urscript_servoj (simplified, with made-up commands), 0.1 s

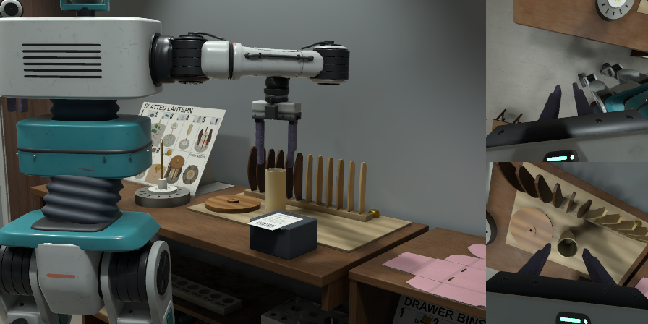R joints 82 77 -86 108 87 -87 51, 405 -398 158, 0 0 -100, -33 -94 0, 80. L joints 111 76 -84 132 112 -105 45, 300 300 308, 0 0 -100, -26 -97 0, 30. Torso joints 401. Base. Camera -1257 -539 482, 97 14 -19, 14 -99 0
right: servoj([1.4227, 1.3353, -1.4935, 1.8883, 1.5186, -1.5213, 0.8886])
right: rq_move(95)
left: servoj([1.9290, 1.3297, -1.4681, 2.3102, 1.9462, -1.8374, 0.7781])
left: rq_move(196)
set_torso([0.401])
set_base([0.000, 0.000, 0.0000])

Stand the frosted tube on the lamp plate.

right: servoj([1.4097, 1.3315, -1.4989, 1.8840, 1.5090, -1.5058, 0.8893])
set_base([0.000, 0.000, -0.0001])
